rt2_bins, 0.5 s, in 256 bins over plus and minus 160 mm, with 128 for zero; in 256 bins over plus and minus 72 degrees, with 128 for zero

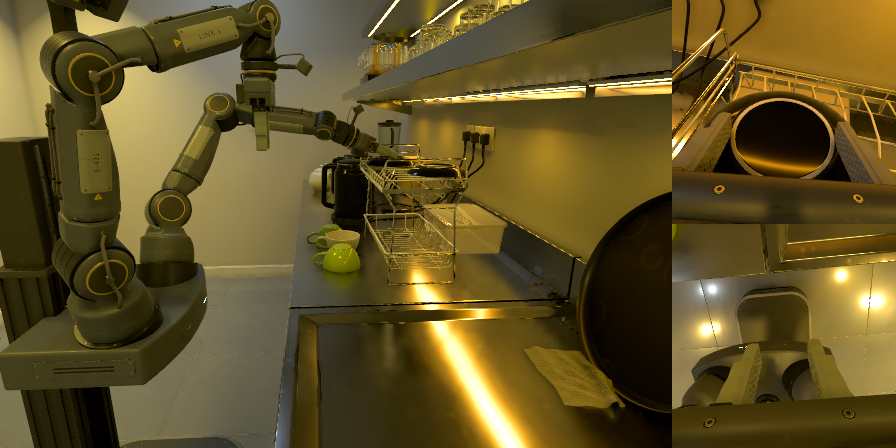R 365 -89 381, 0 0 -100, 0 -100 0, 40. L 704 384 310, 90 17 -40, 19 -98 0, 90. Camera 463 -937 446, 5 96 -27, 100 -6 -1

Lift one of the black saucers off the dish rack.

0 129 129 128 129 127 128 161 111 112 156 121 129 128 69
